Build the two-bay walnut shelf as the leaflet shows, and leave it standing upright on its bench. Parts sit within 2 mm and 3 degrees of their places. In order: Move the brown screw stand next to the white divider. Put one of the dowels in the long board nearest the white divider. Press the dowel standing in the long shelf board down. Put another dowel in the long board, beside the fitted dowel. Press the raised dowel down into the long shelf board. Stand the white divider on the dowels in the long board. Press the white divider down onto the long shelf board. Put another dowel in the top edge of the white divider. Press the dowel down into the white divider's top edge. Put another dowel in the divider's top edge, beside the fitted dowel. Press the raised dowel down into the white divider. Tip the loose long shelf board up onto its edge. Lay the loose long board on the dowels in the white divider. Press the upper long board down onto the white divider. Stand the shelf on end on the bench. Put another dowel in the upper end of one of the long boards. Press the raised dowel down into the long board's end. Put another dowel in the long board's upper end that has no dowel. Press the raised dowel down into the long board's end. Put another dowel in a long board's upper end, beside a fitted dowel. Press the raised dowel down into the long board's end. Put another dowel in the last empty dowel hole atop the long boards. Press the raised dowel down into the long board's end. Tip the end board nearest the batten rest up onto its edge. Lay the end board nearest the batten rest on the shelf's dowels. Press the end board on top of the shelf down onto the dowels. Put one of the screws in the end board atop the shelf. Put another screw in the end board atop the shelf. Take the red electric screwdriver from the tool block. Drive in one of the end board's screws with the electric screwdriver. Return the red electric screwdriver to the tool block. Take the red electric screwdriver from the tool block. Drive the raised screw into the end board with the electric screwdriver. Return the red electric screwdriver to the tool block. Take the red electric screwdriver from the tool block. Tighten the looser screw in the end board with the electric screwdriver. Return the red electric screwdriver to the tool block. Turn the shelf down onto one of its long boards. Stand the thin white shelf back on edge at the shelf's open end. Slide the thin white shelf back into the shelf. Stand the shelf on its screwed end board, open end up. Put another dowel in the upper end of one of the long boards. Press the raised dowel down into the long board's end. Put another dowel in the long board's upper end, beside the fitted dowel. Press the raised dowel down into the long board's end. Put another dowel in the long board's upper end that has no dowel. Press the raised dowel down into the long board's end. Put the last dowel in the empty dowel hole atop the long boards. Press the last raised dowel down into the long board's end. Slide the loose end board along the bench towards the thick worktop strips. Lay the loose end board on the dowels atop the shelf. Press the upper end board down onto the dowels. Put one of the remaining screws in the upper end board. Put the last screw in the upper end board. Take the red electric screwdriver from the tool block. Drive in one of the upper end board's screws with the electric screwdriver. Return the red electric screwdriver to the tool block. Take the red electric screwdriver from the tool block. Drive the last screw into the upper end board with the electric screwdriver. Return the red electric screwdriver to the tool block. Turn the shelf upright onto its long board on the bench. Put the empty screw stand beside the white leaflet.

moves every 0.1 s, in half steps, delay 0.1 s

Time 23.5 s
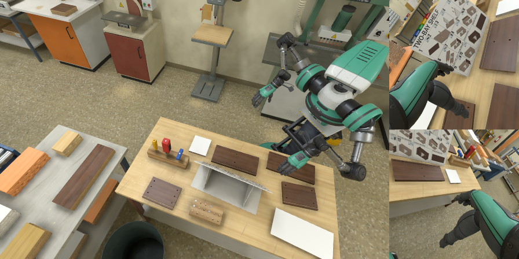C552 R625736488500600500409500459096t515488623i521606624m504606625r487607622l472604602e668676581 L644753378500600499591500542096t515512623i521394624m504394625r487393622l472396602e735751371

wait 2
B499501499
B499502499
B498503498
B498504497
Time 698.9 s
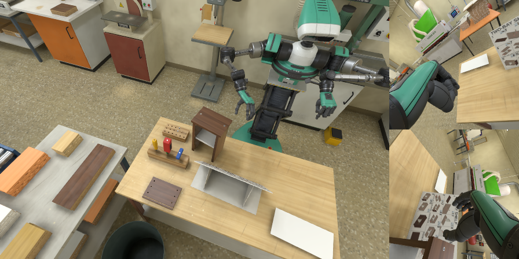C552 R580706434477585453576486437065t515507624i521587626m504587625r487587622l473589609e566687551 L682699427498595469507531595000t521456580i518452625m506456575r490460566l478461560e770660466

B493514500
B495508500
hold
hold
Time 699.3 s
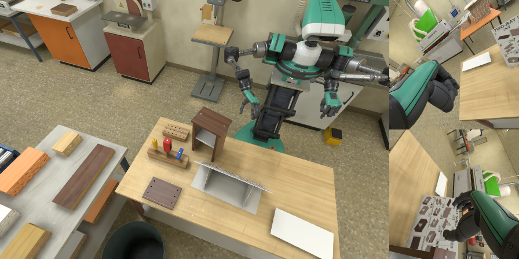C552 R584706435477585453576486437065t515507624i521587626m504587625r487587622l473589609e570687552 L686699428498595469507531595000t521456580i518452625m506456575r490460566l478461560e774660467

hold
hold
hold
hold
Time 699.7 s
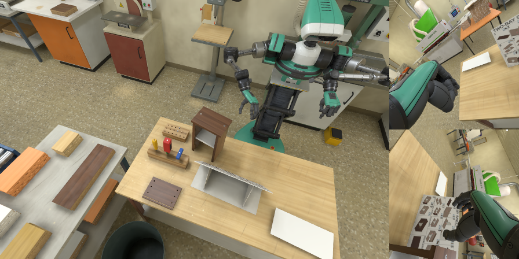C552 R583706435477585453576486437065t515507624i521587626m504587625r487587622l473589609e570687552 L685699428498595469507531595000t521456580i518452625m506456575r490460566l478461560e774660467

hold
hold
R495496509501496508500t500502500m500499500r500499500l500501500
R489490521502492518500t500506500i500494500m500495500r500495500l500495500
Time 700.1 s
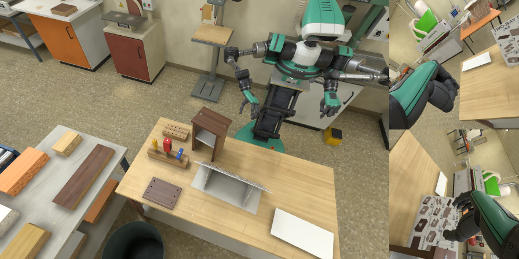C552 R583706435475585453577488438064t515507624i521587626m504586625r487587622l473589609e570687552 L685699428498595469507531595000t521456580i518452625m506456575r490460566l478461560e774660467

R488486531503488527500i500491500l500491500
R485488536504486531500t500505500i500496500m500495500r500495500
R485494538504484533500t500505500i500496500m500495500r500495500
R483502538503484535500t500503500i500499500m500499500
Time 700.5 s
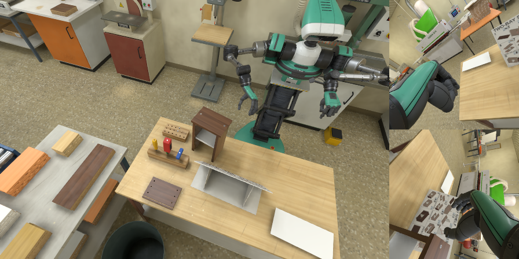C552 R580704443462579451584506446051t515514624i521580626m504580625r488580622l473580610e569685557 L686699428498595469507531595000t521456580i518452625m506456575r490460566l478461560e774660467

R485514536505484535500t501507500i500495500m500498500
R485526536506484533500t501500500i500499500
R489544535504484533500t500505500i500496500m500497500
R494558531504484533500t500498500i500501500m500499500
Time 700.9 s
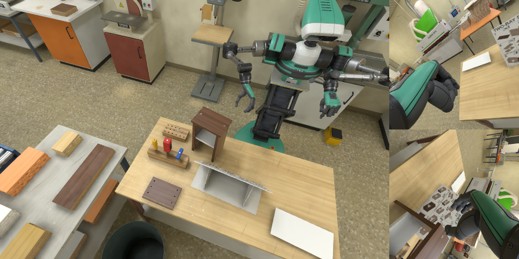C552 R576709450450569448585529457045t515517624i521576626m504578625r488578622l473580609e568685563 L685699428498595469507531595000t521456580i518452625m506456575r490460566l478461560e774660467

R496574528504484533500
R497586524504484533500
R499594522503484535500
R501598520503484535500
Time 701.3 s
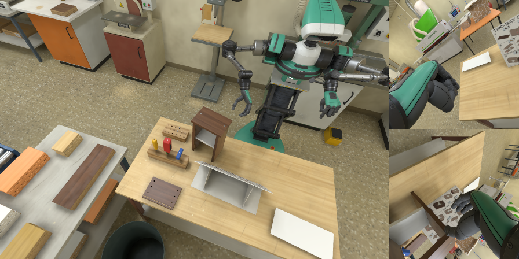C552 R575726455440557443579551467046t515516624i521577626m504578625r488578622l473580609e568687569 L685699428498595469507531595000t521456580i518452625m506456575r490460566l478461560e774660467

R499598520506486533500
R494594517506486533500
R488586513504484533500
R478578511504482533500
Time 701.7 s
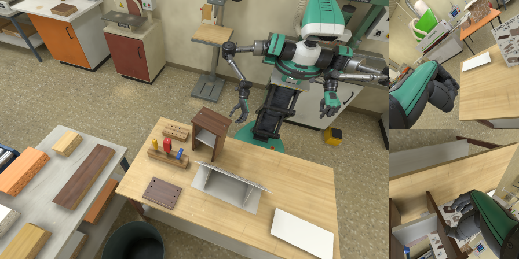C552 R573746458434543438567571478046t515516624i521577626m504578625r488578622l473580609e569691570 L686699428498595469507531595000t521456580i518452625m506456575r490460566l478461560e774660467

R471564508504484533500e501506496
R465552503503484535500e501508494
R462538499503484535500
R462532499504484533500
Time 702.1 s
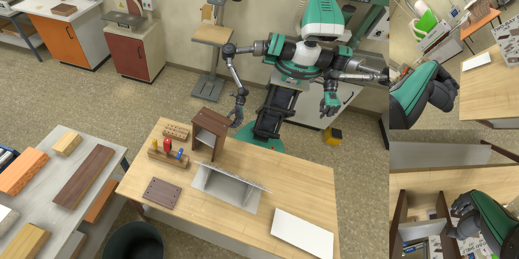C552 R566757459433528431549586487046t515516624i521577626m504578625r488578622l473580609e569693569 L685699428498595469507531595000t521456580i518452625m506456575r490460566l478461560e774660467

R460522497504484533500
R458516496504484533500
R456514496503484535500
R456512494503484535500
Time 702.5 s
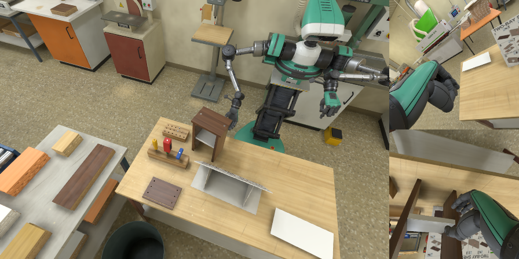C552 R557760458437514424527596494046t515516624i521577626m504578625r488578622l473580609e569695568 L685699428498595469507531595000t521456580i518452625m506456575r490460566l478461560e774660467

R458510494504484533500
R460510495504486531500
R466510496503488527500
R474506497501490520500
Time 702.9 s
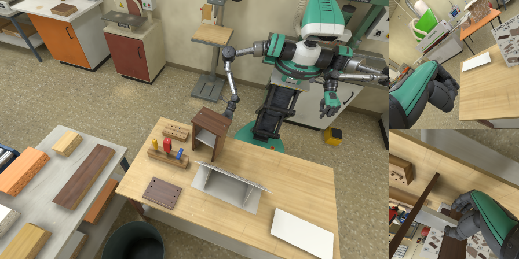C552 R549762456443502418505600499046t515516624i521577626m504578625r488578622l473580609e569697567 L685699428498595469507531595000t521456580i518452625m506456575r490460566l478461560e774660467

R486502498500496512500
hold
R500498500500500500500
hold
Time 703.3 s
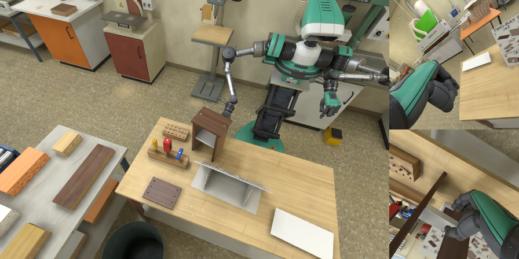C552 R547762456445499416500600499046t515516624i521577626m504578625r488578622l473580609e570698567 L685699428498595469507531595000t521456580i518452625m506456575r490460566l478461560e774660467

hold
R488500484502500500500
R476500467502502500500
R472500456
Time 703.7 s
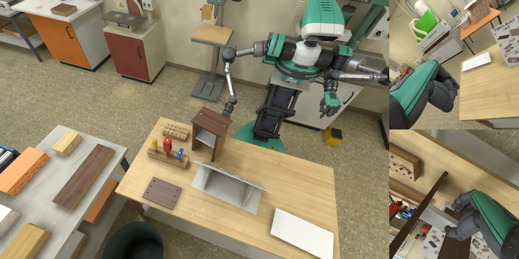C552 R545762453445500417500600500046t515516624i521577626m504578625r488578622l473580609e570699564 L686699428498595469507531595000t521456580i518452625m506456575r490460566l478461560e774660467

R470500454
R468498453
R470498454
R473500460
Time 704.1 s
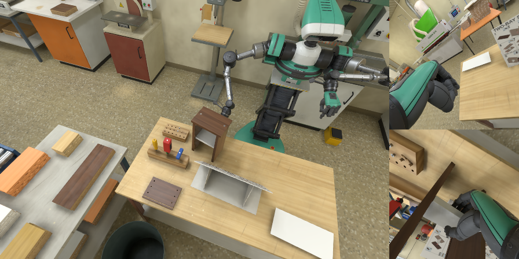C552 R538763443444500417500600500046t515516624i521577626m504578625r488578622l473580609e571701555 L685699428498595469507531595000t521456580i518452625m506456575r490460566l478461560e774660467

R476500465
R487500480
R495498493
hold
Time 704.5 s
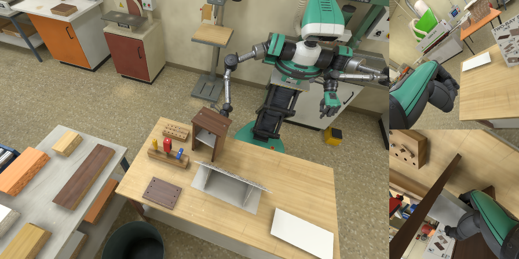C552 R535763438445500417500600500046t515516624i521577626m504578625r488578622l473580609e573702551 L685699428498595469507531595000t521456580i518452625m506456575r490460566l478461560e774660467

hold
hold
hold
Rt500505500i500494500m500495500r500495500l500496500
hold
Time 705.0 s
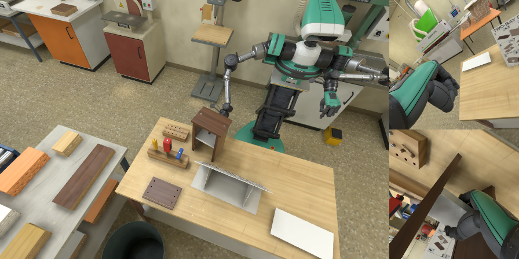C552 R535763438445500417500600500045t515517624i521576626m504577625r488577622l473579609e573702551 L685699428498595469507531595000t521456580i518452625m506456575r490460566l478461560e774660467

Ri500494500m500495500r500495500l500496500
Rt500503500i500494500m500495500r500495500l500496500
Rt500503500i500494500m500495500r500494500l500495500
Rt500503500i500494500m500495500r500495500l500495500
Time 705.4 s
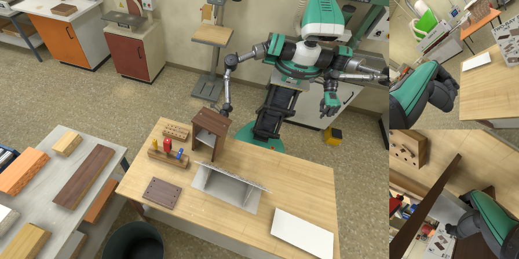C552 R535762438444500417500600500032t515522624i521568626m504570625r488570622l472573609e573702551 L685699428498595469507531595000t521456580i518452625m506456575r490460566l478461560e774660467

Rt500504500i500493500m500495500r500494500l500495500
Ri500494500m500495500r500494500l500495500
Rt500504500i500493500m500495500r500494500l500495500
Rt500504500i500498499m500495500r500494500l500495500
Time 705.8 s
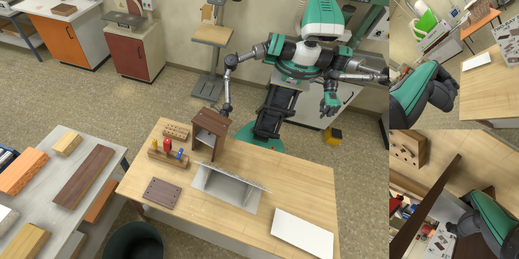C552 R535763438444500417500600500022t516526624i521561626m504564625r488563622l472567609e573702551 L685699428498595469507531595000t521456580i518452625m506456575r490460566l478461560e774660467

Rt499504500m500495500r500494500l500495500
Rt499504500m500495500r500499500l500494500
Rt500504500m500499500r500500499l500494500
R502496500500500500500t500505500i501500500l500494500
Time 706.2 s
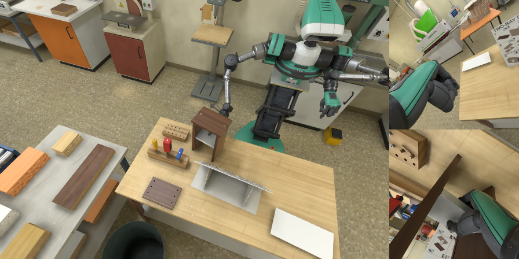C552 R535763438445500417500600500015t515531624i521561625m504560626r487561622l472560609e573702551 L685699428498595469507531595000t521456580i518452625m506456575r490460566l478461560e774660467

Rt500505500l500497500
Rt500501500m501497499
Rt502520492i499489496m501492496r500497499l501496499
Rt505538480i498479491m501486494r501494498
R500498500t508549468i498472486m501483492r501492497l501495498
Rt508547469l501494498
Rt508547468m500483491
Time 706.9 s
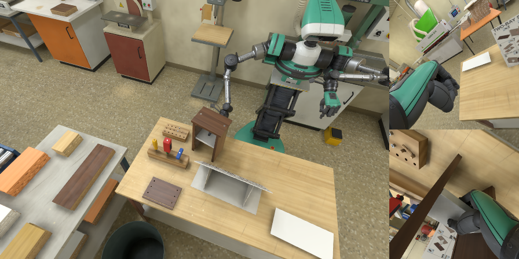C552 R535763438445500417500600501009t516535624i521559625m505559625r488560621l472559610e573702551 L685699428498595469507531595000t521456580i518452625m506456575r490460566l478461560e774660467

hold
hold
Rm502483492l502494499
hold
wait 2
